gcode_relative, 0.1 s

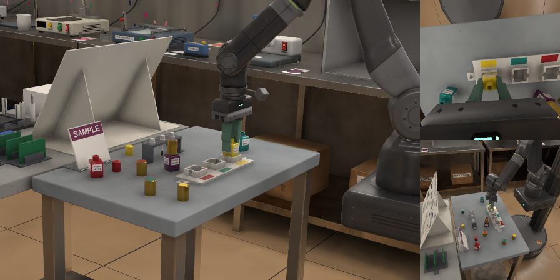R 484 88 847, 0 0 -100, 6 100 0, 29. Base. Camera -338 1556 1330, 50 -82 -27, -85 -52 4

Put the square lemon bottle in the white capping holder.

G91 G1 X-0.8 Y-0.1 Z-5.0 A0.0 B0.0 C0.0 S0.0
